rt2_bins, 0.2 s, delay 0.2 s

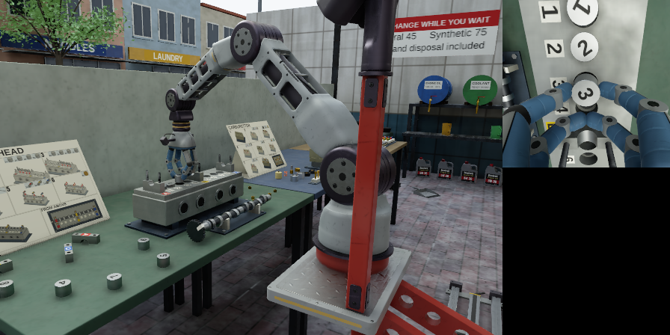R 930 -142 157, -1 0 -100, 100 0 -1, 26, tips 18 -21 147, 18 21 147, -18 6 142, -18 -7 142. Base. Camera 63 796 441, 52 -83 -20, -85 -53 2

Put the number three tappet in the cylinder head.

0 128 128 125 128 128 128 233 128 128 128 128 128 128 128 128 128 128 128 128 128 128 128
